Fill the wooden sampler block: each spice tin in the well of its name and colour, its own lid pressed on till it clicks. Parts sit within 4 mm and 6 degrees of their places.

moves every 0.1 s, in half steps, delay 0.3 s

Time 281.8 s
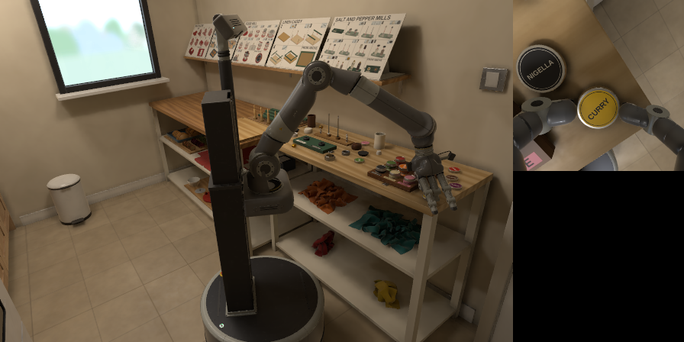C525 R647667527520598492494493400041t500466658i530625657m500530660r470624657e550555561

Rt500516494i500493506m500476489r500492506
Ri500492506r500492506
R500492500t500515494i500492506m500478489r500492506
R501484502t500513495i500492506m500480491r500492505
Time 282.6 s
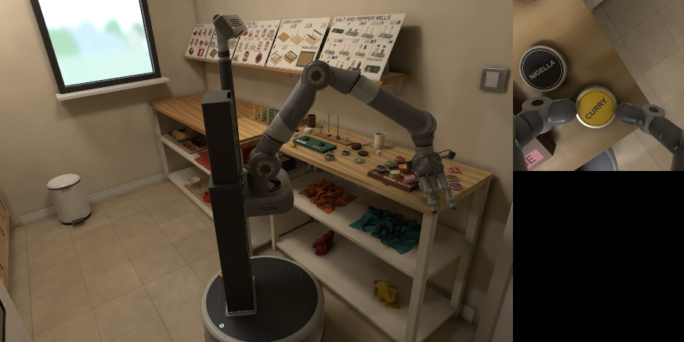C525 R647665527520598492494493400038t500466658i530613667m500527660r470612667e549555561

R526458559498506501500i500493504m500488495r500493504
R534472577500508500500t500507497m500489495
R539488588500508500500r500496503
R539496588500508500500i500498501r500496502
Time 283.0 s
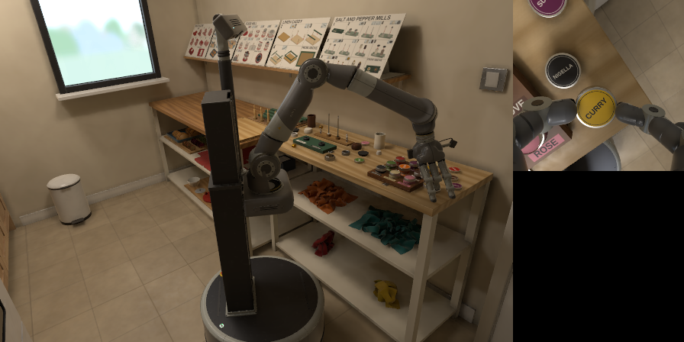C525 R650653533520598492491493401038t500466658i530602673m500527661r470601673e546553565

R540500590500506500500t500506498m500490496
R539502586500506500500
R534506577500506500500i500499500
R528508565
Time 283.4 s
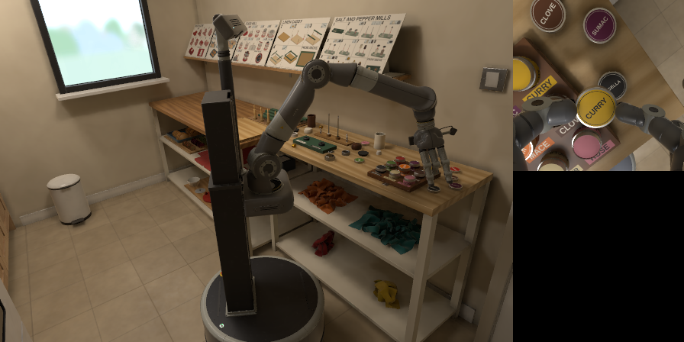C525 R658651553520598490485493401038t500466658i530598675m500527661r470596676e551557573

R521512548502502499500i500498500
R513514529
R507510515
R501504504499500498500
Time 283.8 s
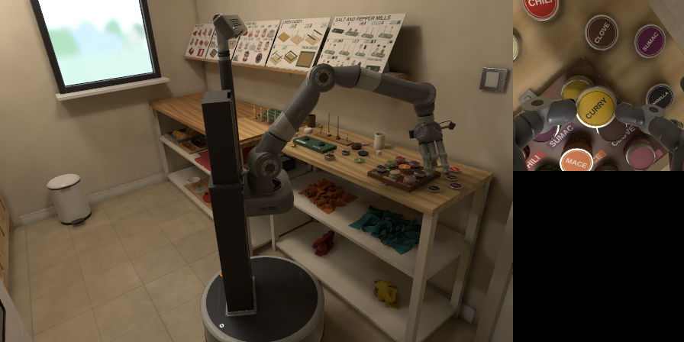C525 R665652568519598489481493402038t500466658i530597676m500527661r470594676e556561579

hold
hold
hold
hold
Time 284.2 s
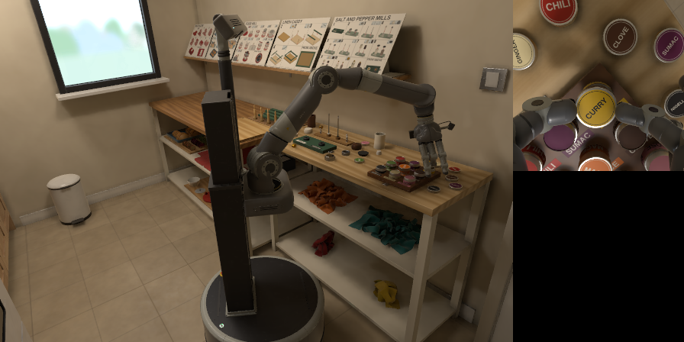C525 R667654572519598489481493402038t500466658i530595676m500527661r470594676e557563580

R499504498t500512495i500505498m500480490r500505498
R499510496t500521490i500506497m500468480r500507497
R499512496t500527486i500503499m500460472r500504498
R499512498i500499501r500499500
R500510500t500529485i500496502m500459472r500496502
